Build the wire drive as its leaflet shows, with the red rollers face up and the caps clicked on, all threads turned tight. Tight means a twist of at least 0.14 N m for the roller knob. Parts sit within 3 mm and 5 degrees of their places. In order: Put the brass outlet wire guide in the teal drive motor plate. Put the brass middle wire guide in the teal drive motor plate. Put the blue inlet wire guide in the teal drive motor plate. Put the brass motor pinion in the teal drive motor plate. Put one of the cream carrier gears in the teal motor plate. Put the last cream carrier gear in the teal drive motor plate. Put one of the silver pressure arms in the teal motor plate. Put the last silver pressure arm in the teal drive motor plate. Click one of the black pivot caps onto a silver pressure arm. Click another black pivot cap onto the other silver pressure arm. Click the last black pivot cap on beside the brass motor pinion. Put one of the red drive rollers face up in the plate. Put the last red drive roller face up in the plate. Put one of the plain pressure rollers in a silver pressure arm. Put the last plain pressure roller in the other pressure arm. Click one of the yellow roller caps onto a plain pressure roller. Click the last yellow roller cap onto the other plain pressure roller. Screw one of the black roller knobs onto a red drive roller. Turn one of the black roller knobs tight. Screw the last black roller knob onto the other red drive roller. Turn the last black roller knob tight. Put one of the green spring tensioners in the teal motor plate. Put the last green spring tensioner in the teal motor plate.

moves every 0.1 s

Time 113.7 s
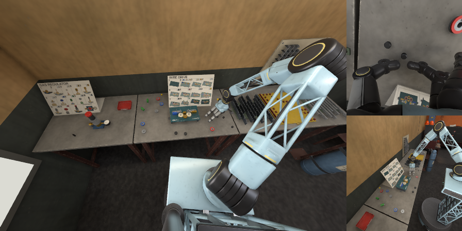C555 R609716404500600501410501457015t500478658i530623658m500517659r470620661e625552339

hold
R500501500
R501506499
R502512498
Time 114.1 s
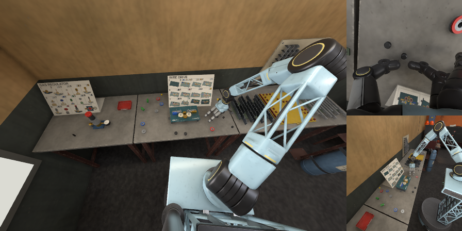C555 R609717404500600501410501457017t500478658i530624657m500519660r470624657e625553339

R501515499
R501514499
R500511499
R500507500
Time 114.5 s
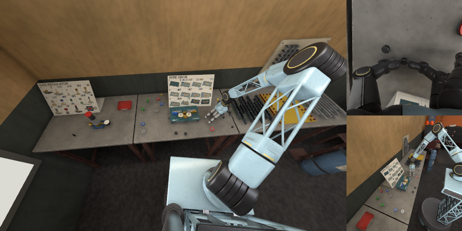C555 R610723403500600501410500457017t500478658i530624657m500519660r470625657e625557342

hold
hold
hold
Rt500502500m500498500
Rt500506500m500495500
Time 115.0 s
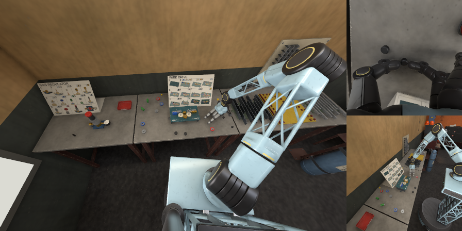C555 R610724403500600501410501457017t500478658i530624657m500519660r470625657e625557342

hold
Rm500495500
Rt500499499m500499499
Rt500503498i500498502m500492496r500498502
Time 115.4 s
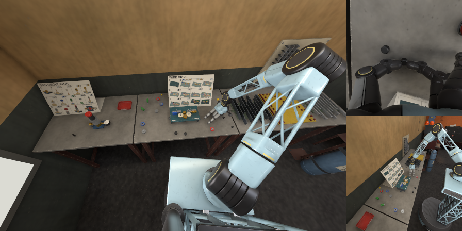C555 R610724403500600501410501457010t500482658i530624657m500516661r470625657e625557342

Rt500507495i500496504m500487492r500494505
Rt500510494i500492506m500483490r500492506
R500499500i500492506r500492506
R500493500t500511494i500492506m500482490r500492506
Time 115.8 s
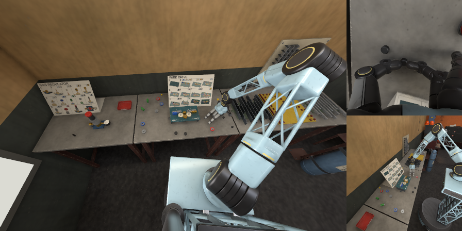C555 R610724403500600501410501457010t500482658i530617663m500515660r470616663e625557342

R500484500i500492505r500492505
R496469499500501500500i500492505r500492505e501481483
R490456499500502500500i500492505r500492505e497472478
R476449500500503500500i500493504r500492505e485466480
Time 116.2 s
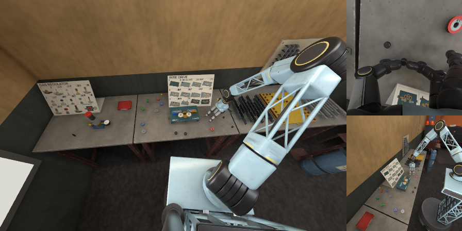C555 R608712403500600501409501458010t500481659i530608669m500514660r470607670e624549336

R460451501500504500500i500493504r500492505e475466487
R444465501499504500500t500512493i500494504m500483491r500492504e467473498
R436479501499505501500i500495503e462481508
R431491501499506501500i500494503r500496502e459489515
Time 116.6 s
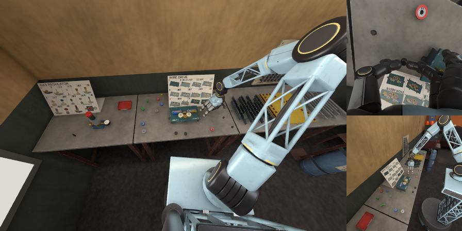C555 R587697403500600502407501464010t500481659i530600673m500514660r470598675e611537334

R430497501499506500500i500494503r500497501
R430499501499506500500
R430500502500506501500
R430500501500506501500
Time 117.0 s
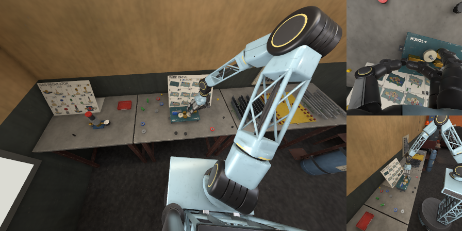C555 R558696404500600501404501473010t500482659i530595676m500515661r470594676e593535342

R430500501500506501500
R430499501500506500500
R431500501500505500500
R434502501500504500500e461507514
